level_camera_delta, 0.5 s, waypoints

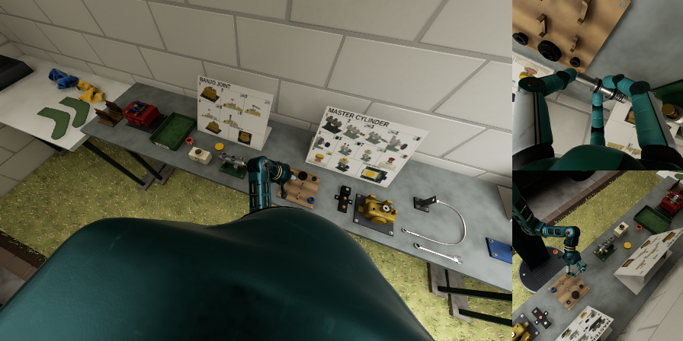R 114 712 380, 17 87 46, -93 -1 36, 35, tips 0 -44 152, 15 9 152, -14 8 152. Base. Camera 801, 0 87 49, 100 0 0

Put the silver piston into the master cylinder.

R407515527519501492485t500512498i485491491m517491490
